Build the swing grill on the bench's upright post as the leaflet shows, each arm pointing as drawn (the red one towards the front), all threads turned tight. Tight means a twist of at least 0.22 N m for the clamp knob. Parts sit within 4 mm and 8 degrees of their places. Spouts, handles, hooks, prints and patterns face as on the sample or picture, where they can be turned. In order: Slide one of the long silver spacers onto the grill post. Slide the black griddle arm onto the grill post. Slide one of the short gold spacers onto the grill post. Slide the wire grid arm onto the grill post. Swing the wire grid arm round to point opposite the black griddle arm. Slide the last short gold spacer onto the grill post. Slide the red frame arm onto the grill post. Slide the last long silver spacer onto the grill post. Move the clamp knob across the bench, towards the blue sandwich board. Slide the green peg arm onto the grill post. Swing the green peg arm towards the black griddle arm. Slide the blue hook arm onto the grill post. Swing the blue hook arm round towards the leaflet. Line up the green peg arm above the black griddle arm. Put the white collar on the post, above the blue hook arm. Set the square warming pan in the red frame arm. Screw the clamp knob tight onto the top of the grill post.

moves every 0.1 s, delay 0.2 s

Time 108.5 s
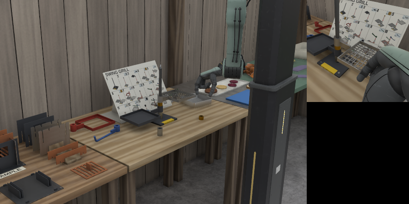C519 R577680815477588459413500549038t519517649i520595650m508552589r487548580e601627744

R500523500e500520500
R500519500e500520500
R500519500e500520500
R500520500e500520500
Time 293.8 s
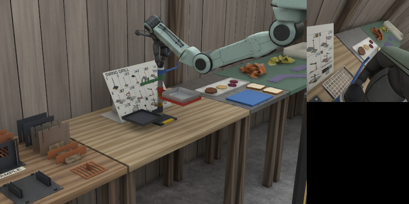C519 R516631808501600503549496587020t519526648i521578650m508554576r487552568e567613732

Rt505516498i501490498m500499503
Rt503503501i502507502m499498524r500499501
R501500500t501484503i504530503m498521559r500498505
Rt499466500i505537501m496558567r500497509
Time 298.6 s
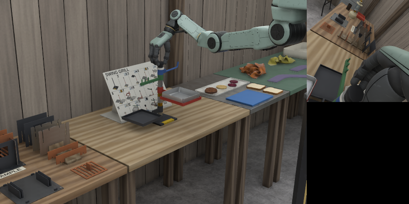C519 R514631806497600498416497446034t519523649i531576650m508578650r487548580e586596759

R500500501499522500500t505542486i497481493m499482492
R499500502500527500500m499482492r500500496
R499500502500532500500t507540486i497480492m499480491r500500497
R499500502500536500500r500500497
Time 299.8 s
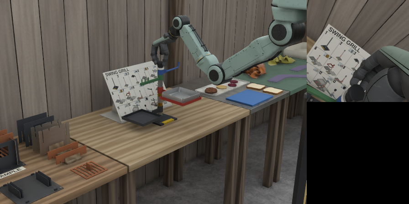C519 R514631807497600503432496573029t517528648i532575650m507577650r487550569e586629738

R501500501500505499500
R502500502500521499500
R502500502500535500500
R503500501501541500500
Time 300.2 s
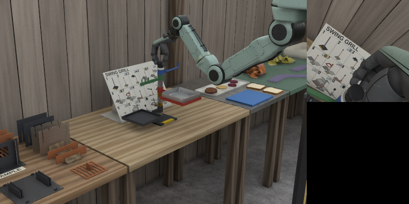C519 R514631807498600502435497576029t517528648i532575650m508577650r487551567e585629738

R503500501500542499500t510540486i496480492
R503500501500542499500
R504500501500541499500
R504500500500539499500
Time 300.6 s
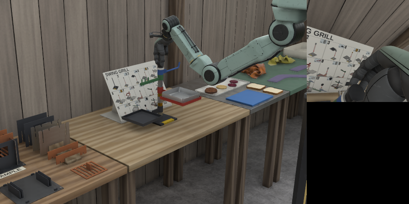C519 R515631808499600503494497600029t516528648i532574650m508577650r487551567e574624731

R504500500500536499500t512541486i495480492
R504500499500523499500
hold
hold
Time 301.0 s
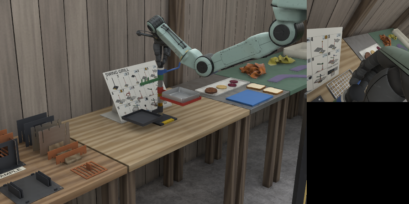C519 R515631808501600503546497589029t515528648i532574650m508577650r487551567e567613732

R502499498499501499500t510531492i496485495m499485494
Rt503511498i498495498m500495498
R502498497t500499500i500500499m501500500
Ri500501500m500501500
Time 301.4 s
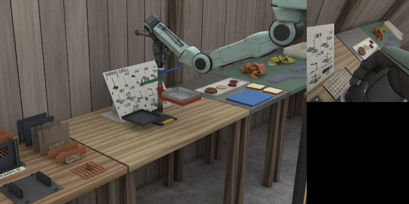C519 R515631808501600503549496587029t516528648i532575650m508578650r487551567e566612732

R501498498t500499500
R501498498i499500500m499501500
R500498499t500498500i500501500m500503500
R500498499500497500500t501496500i499507499m500506500r500499503
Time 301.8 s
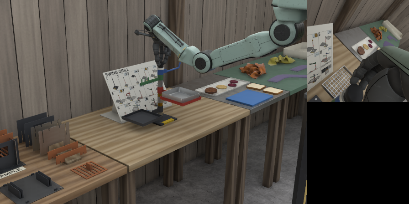C519 R516631808502600503550496587034t516525648i533578650m508579650r487551567e566612732

R500499499500485500500t502496500i499512499m500508500r500497507
R500500499500472500500t503499500i498510500r500497508
R500501500500466500500t502501500i499504500r500498507
R500501501500462500500r500500505
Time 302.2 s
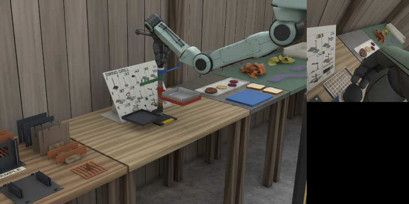C519 R516630807502600503541496591043t517522648i532584650m508585650r487550571e568615731

R500501501499459500500i500499500r500500504
R500501500499457501500t501501500
R500501500500457501500r500500501
R500501500500457501500
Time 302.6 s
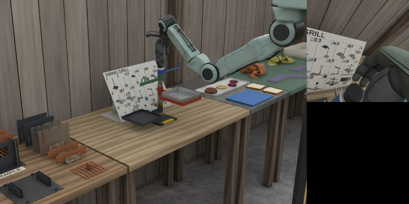C519 R515630807501600503484497599046t519523648i531589650m508588650r487548578e577626732

R500500500499457501500
R500501500499457501500
R500501501499457501500
R500500501498457500500
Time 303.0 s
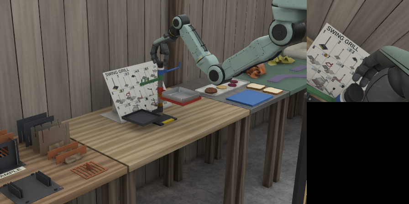C519 R515631807498600503421497561045t519524648i531588650m508588650r487548579e588627741

R500500500498459500500
R500500500499464501500
R500500500499468501500
R500500499499471500500
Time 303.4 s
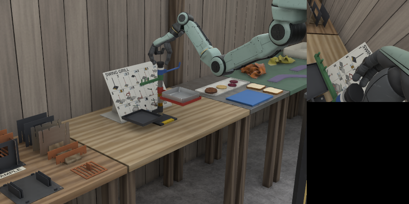C519 R515631807497600501400497502045t519524648i531588650m508588650r487548579e590617752

R500500499499477500500
R500500500499483500500
R500500500500485500500
R500500500500486500500
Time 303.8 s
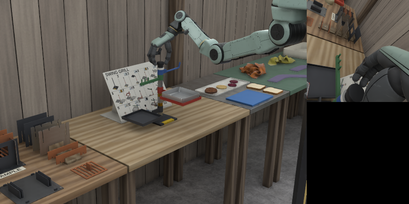C519 R515631807497600499407497463045t519524648i531588650m508588650r487548579e588604758

R500500500500486500500
R500499500500486500500
R500499500500487500500
R500499500500492500500
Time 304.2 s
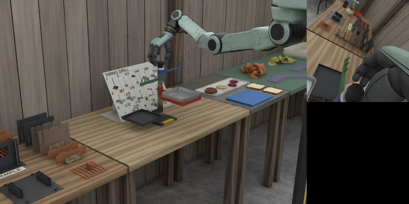C519 R515631807497600498418497443045t519524648i531588650m508588650r487548579e585591761

hold
hold
Rm500499500
R499500499t500503500i500497500m500496500
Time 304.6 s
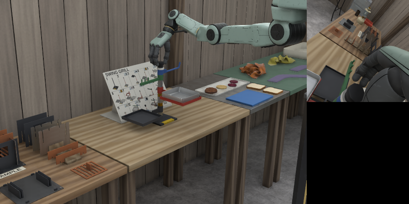C519 R515631807498600497424496435045t519524648i531588650m508588650r487548579e584585762

R498500498t500505500i500496500m500494500
Ri500496500m500495500
Rt500499500i500496500m500494500
Rt500499500i500496500m500494500
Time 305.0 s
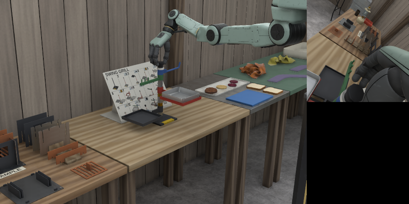C519 R515631807498600498424497435040t519525649i531585650m508583650r487548579e584585761

Ri500496500m500494500
Ri500496500m500494500
R500500500500501500500i500496500m500499499
R500500501500507500500i500496500
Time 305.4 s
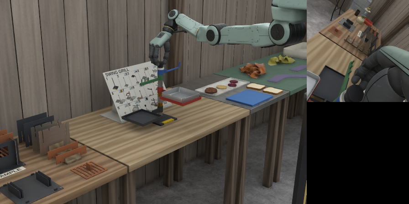C519 R514631806498600498424497435036t519523649i531581650m508577650r487548579e584585761

R500501501500513500500i500496500
R500500500500515500500i500495500
R500500500500515500500t501510499i499497499m500496499
R500500501500515501500t503526494i498491497m500489496r500501497
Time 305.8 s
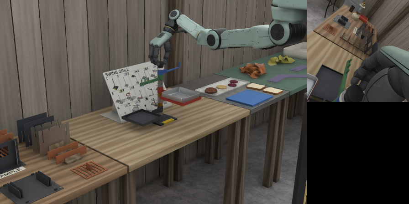C519 R514631807497600498416497446034t519523649i531576650m508577650r487548579e586597759

R500500501500515501500t505540488i497485494m499483493r500500496
R500500501500518500500t506541486i497483493m499481491
R499500501500525500500t508541486i497481493m499479491r500500497
R499500502500530500500r500500497
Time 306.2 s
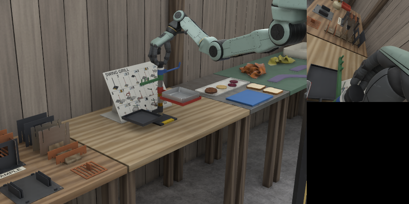C519 R515631807496600499407496464030t517526648i531575650m508577650r487549577e588605757

R499500503500529500500t513541486r500500497
R499500503500518500500t515541486m498478490r500501497
Rr500501497
hold
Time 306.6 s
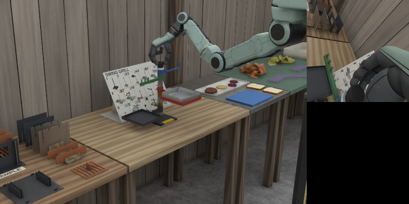C519 R514631806496600500400496502029t512527648i531573649m509577650r487548573e590618751

Rt517542486r500501497
R500500502t512530492i497488496m498484493r500501498
R501499502t504509499i499497499m499495499r500500501
R502499502t500499500i500501500m500501500
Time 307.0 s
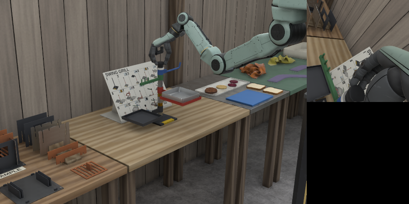C519 R514631807496600500400496507029t512527648i531573649m510577650r487550570e590619750

R502498502
Rt500499500
R502498502i500500499m500500499
Rt500497499i500502499m500502499
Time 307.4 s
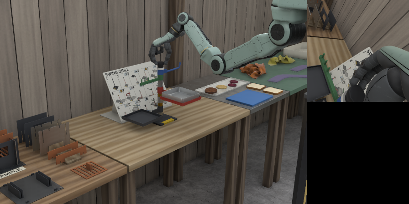C519 R514631807496600500400496507033t512525648i532575650m510580650r487550571e590619750

R501498502t503496500i499509500m499507499r500499503
R501498501501497500500t505496500i499513500m499510499r500499506
R501500500501484500500t506500501m499506500r500499507
R500501500500472500500i499504501
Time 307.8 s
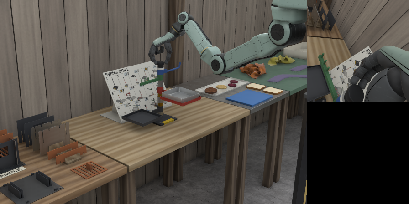C519 R515630807496600500400496508039t512523648i532579649m510583650r487549571e590619750

R500501500499470500500t503502501r500500503
R500501500500475500500t502502500
R500501500500479500500i500499500
R500501499500481500500r500500501
